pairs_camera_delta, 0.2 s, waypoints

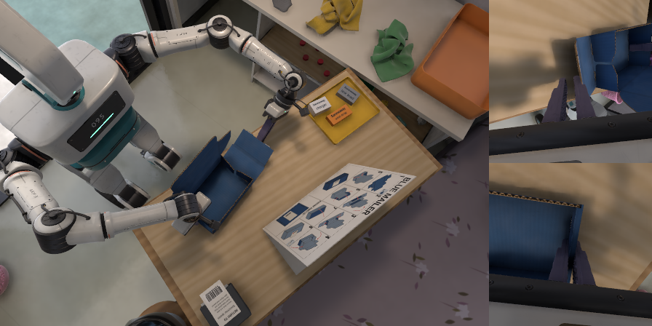R -165 197 1060, -4 31 95, -61 75 -27, 8. L 54 -81 1125, -44 72 54, -46 34 -82, 14. Base. Camera 1113, 5 -30 -95

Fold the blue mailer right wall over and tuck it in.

R: position x=-1 y=+1 z=+7 rotation rx=+0.4 ry=-0.2 rz=+0.1 grip=-4 | L: position x=-18 y=+19 z=-18 rotation rx=-2.0 ry=-3.7 rz=-0.6 grip=+1 | base forward=+0 left=+0 turn_left=+0.0
